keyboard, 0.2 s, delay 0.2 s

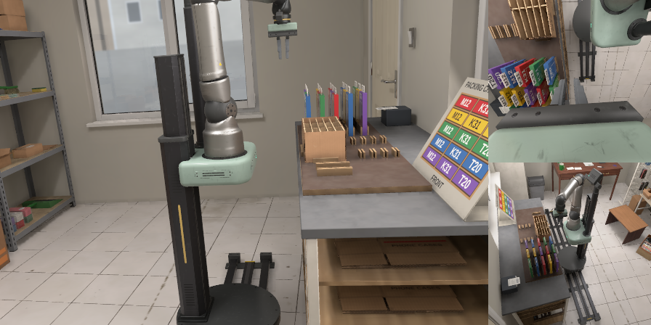R 153 39 1744, 0 100 0, -99 0 11, 16. Base. Camera 1251, -2 25 97, 100 7 0

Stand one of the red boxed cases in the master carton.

B 0 51 -0.1
